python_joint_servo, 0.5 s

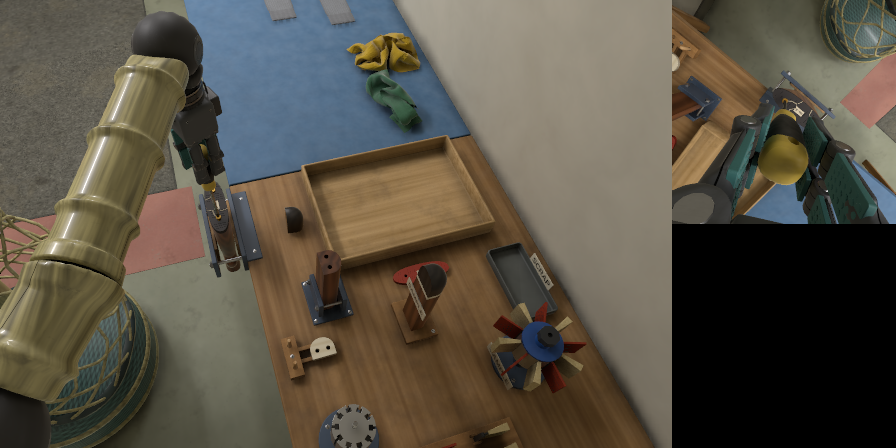R joints 106 29 91 111 105 94 -137, 625 20 309, 2 -1 -100, -64 77 -2, 31. Torso joints 643. Base. Camera 808 -522 983, 5 53 -85, 100 -2 5
arm.servo_j([1.851, 0.514, 1.590, 1.939, 1.836, 1.641, -2.399])
arm.gripper.move(0.031)
torso.move(0.643)
base.move(0.000, 0.000, 0.000)

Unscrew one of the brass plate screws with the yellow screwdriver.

arm.servo_j([1.882, 0.518, 1.569, 1.931, 1.874, 1.614, -2.039])
arm.gripper.move(0.000)
